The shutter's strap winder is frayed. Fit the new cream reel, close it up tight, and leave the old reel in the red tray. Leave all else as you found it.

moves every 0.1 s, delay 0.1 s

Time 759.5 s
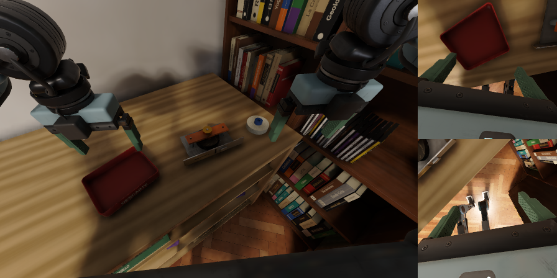C549 R549563305500600499600500509110e621519280 L445570302500600500600500509110e378527266 E495550

hold
B499501504
B497505514
B494509529
B491513543
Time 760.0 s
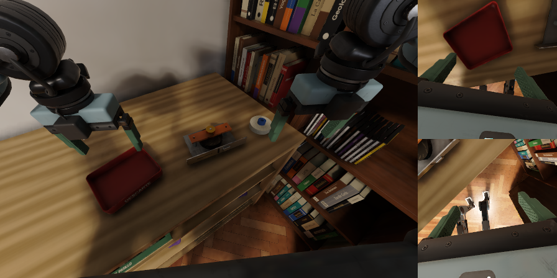C549 R549563305500600499600500509110e621519279 L445570301500600500600500509110e378527267 E495550

B488517554
B486519563
B485521569
B485522572
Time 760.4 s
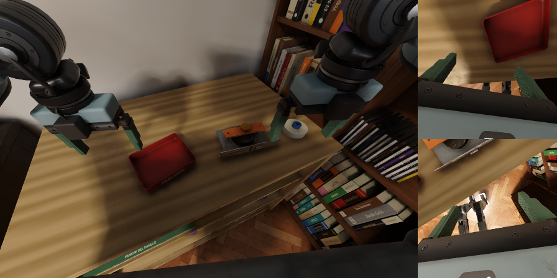C549 R549563305500600499600500509110e624519277 L445570302500600500600500509110e381527270 E495550

B484522573
B484521570
B486519564
B488516555
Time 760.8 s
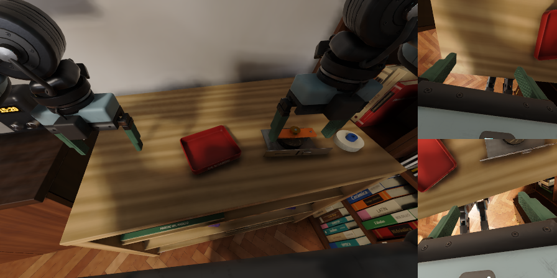C549 R549563305501600499600499509110e624519278 L446570302500600500600500509110e381527270 E495550

B491513545
B494510532
B497506518
hold
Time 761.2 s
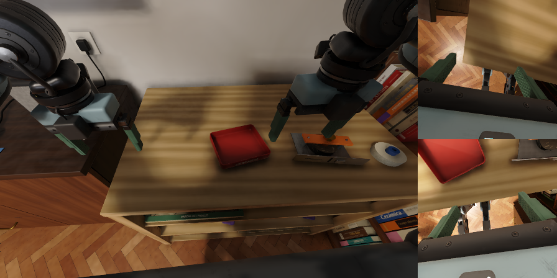C549 R549563305501600499600499509110e622519279 L446570302500600500600500509110e379527267 E495550

hold
hold
hold
hold
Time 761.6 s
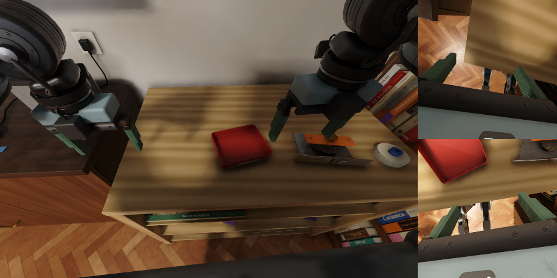C549 R549563305500600499600500509110e620519280 L445570302500600500600500509110e377527266 E495550

hold
hold
E499500
E484494
E455484
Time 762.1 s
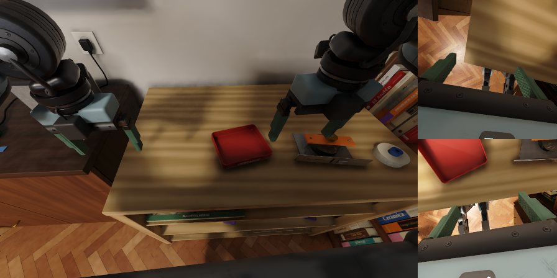C549 R549563305500600499600500509110e620519280 L445570301500600500600500509110e378527266 E495550

E424473
E403465
E403465
E425473
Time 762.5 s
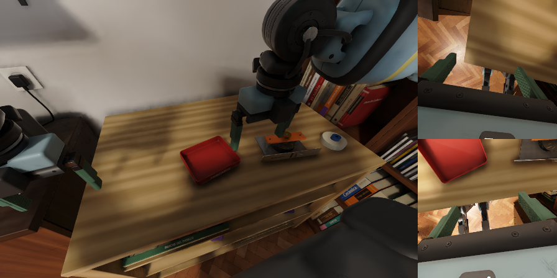C543 R524565315501600500592500539110e600522314 L427572280500600500592500539110e373529225 E477544

hold
hold
hold
hold
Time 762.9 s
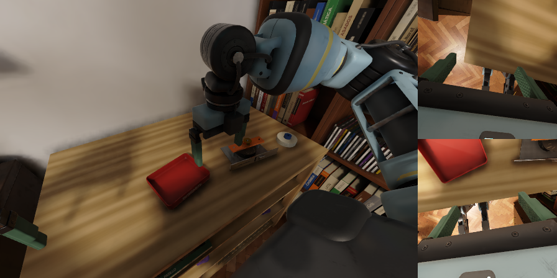C539 R507566318501600500582500557110e581523331 L418573264500600500582500557110e377530199 E465540

hold
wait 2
R501501502500506500460
R503502505500514501460
R506504509500527501460
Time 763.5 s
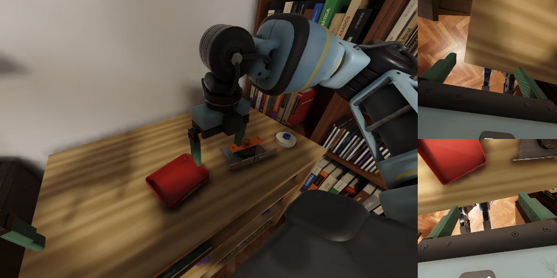C539 R507567318501600500586500552103e581523331 L418573263500600500582500557110e377530199 E465540

R508505512500538500460
R509506514500545500463e513499496
R510507516500549500500
R511507516500550500500
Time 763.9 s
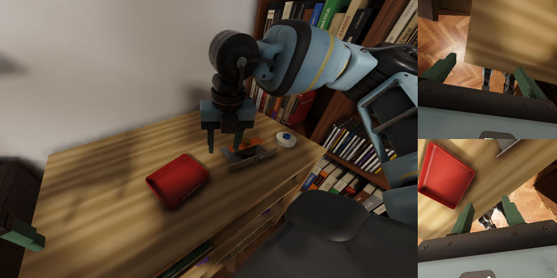C539 R510569323500600500600500496046e586524330 L418573263500600500582500557110e377530199 E465540

R511507516500550500500
R511507516500550500500e512502496
R511507516500550501500e512500495
R510506516500550501500
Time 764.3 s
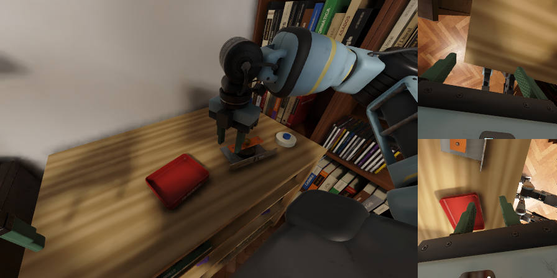C539 R515572330500600500570500428045e591525328 L418573263500600500582500557110e377530199 E465540

R511507516500550500500
R511507516500550500500
R510507516500550500500e510501496
R510507515499550500500
